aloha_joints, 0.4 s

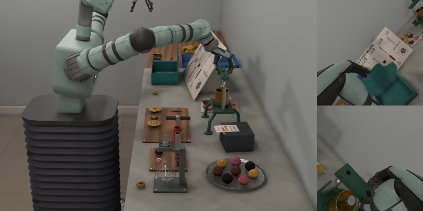R joints 121 52 -100 76 -112 73 -146, 660 -148 235, 1 -3 -100, 100 -3 1, 25, tips 12 21 104, 18 59 105, 4 59 105. L joints -29 99 98 113 160 -136 83, 294 399 390, 0 0 -100, -100 0 0, 81, tips 13 10 103, 18 -89 104, 3 -90 105. Torso joints 210. Base. Camera 420 -1920 827, -2 92 -39, 100 1 -1
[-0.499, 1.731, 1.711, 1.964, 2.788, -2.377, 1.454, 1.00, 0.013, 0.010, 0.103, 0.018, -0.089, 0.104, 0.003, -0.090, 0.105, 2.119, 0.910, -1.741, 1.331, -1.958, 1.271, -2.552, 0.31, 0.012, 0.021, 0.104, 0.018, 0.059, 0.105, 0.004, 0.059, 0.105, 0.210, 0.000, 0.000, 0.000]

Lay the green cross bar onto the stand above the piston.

[-0.499, 1.729, 1.711, 1.965, 2.788, -2.377, 1.453, 1.00, 0.013, 0.010, 0.103, 0.018, -0.089, 0.104, 0.003, -0.090, 0.105, 2.104, 0.908, -1.744, 1.344, -1.971, 1.255, -2.527, 0.13, 0.014, 0.040, 0.099, 0.018, 0.048, 0.102, 0.004, 0.052, 0.102, 0.210, 0.000, 0.000, 0.000]
